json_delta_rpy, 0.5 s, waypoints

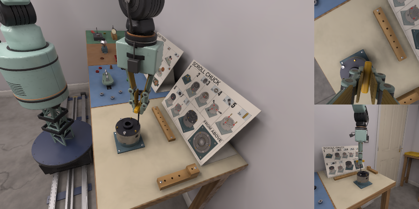R -218 -767 1047, 0 0 -100, 0 -100 0, 14. Base. Camera -640 -920 1419, 77 15 -62, 27 -96 9

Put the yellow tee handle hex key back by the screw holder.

{"arm": {"position": {"x": 0.0, "y": 0.0, "z": -0.5}, "rotation": {"roll": -0.1, "pitch": -0.1, "yaw": -32.5}, "grip": 0.06}, "base": {"forward": 0.1, "left": 0.1, "turn_left": 0.0}}
